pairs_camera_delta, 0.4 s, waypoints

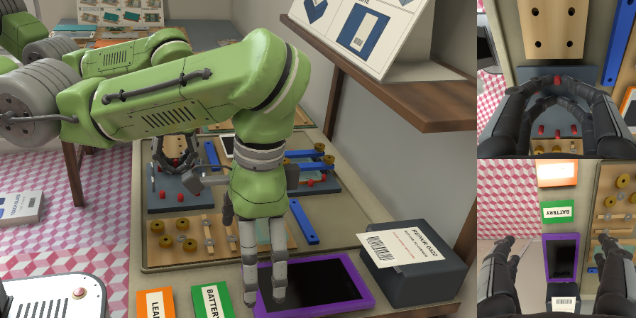R 17 127 549, -5 85 52, -21 -52 83, 126, tips 18 -74 147, 18 74 147, -18 74 147, -18 -74 147. L -140 14 892, -4 85 52, 98 -5 17, 8, tips 19 13 145, 18 -11 145, -18 -6 144, -18 7 143. Base. Camera 512, 5 -85 -52

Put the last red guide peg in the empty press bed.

R: position x=+0 y=+0 z=+0 middle middle_x=+0 middle_y=+0 middle_z=+0 | L: position x=-1 y=-2 z=-1 rotation rx=-0.2 ry=+0.0 rz=+0.1 grip=+5 thumb thumb_x=+0 thumb_y=+2 thumb_z=+0 index index_x=+0 index_y=-2 index_z=+0 middle middle_x=+0 middle_y=-2 middle_z=-1 ring ring_x=+0 ring_y=+1 ring_z=-1
